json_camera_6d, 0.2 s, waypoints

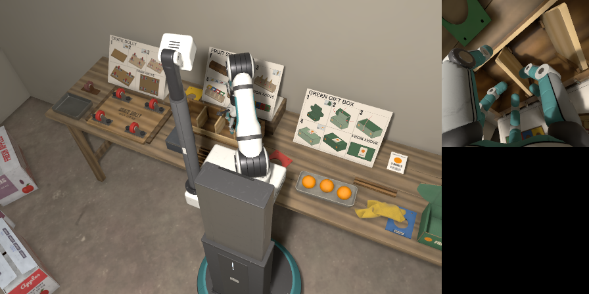R 91 -129 2044, 9 63 77, 48 -71 52, 79, tips 0 -70 147, 23 -8 146, 21 30 147, -22 30 147, -23 -7 147. Base. Camera 1653, -7 -62 -78
{"arm": {"position": [0.091, -0.129, 2.044], "rotation": [-0.875, -0.320, 0.363, 0.475, -0.712, 0.517], "gripper": 0.079, "thumb": [0.000, -0.070, 0.147], "index": [0.023, -0.008, 0.146], "middle": [0.021, 0.030, 0.147], "ring": [-0.022, 0.030, 0.147], "little": [-0.023, -0.007, 0.147]}, "base": [0.000, 0.000, 0.000]}

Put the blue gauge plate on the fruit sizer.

{"arm": {"position": [0.135, -0.121, 1.989], "rotation": [-0.875, -0.321, 0.364, 0.475, -0.717, 0.510], "gripper": 0.080, "thumb": [0.000, -0.070, 0.147], "index": [0.024, -0.008, 0.146], "middle": [0.021, 0.030, 0.147], "ring": [-0.022, 0.030, 0.146], "little": [-0.023, -0.007, 0.147]}, "base": [0.000, 0.000, 0.000]}
